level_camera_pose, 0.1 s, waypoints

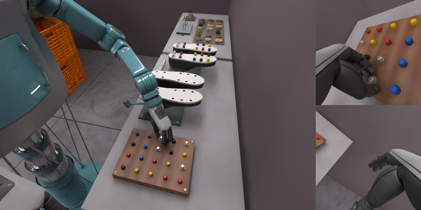R -199 346 96, 0 100 0, 94 0 -34, 96, tips 15 -12 123, 21 106 124, 4 106 125. L 4 569 426, 0 100 0, -63 0 78, 24, tips 15 -27 124, 24 -67 126, 7 -67 125. Base. Camera 586, -1 68 73, 100 1 0
R450586274500600500594500466096t500500500i500500500m500500500 L501642357500600500437500578024t500500500i500500500m500500500 B500500500

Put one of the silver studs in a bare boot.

R450587274 L501643357500600500437500578014t500495500i500506500m500505500
